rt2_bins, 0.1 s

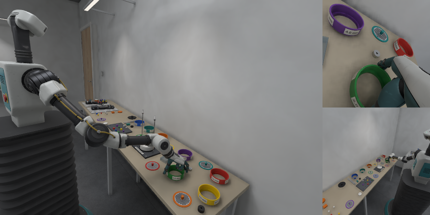R 458 -658 27, 0 0 -100, 82 -57 0, 96, tips 17 -19 120, 22 113 121, 4 114 124, -10 43 56, -22 42 51. Base. Camera -223 -1033 609, 77 58 -26, 61 -79 7

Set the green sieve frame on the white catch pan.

0 128 128 128 128 128 128 9 128 128 128 128 128 128 128 128 128 128 128 128 128 128 128 128 128 128
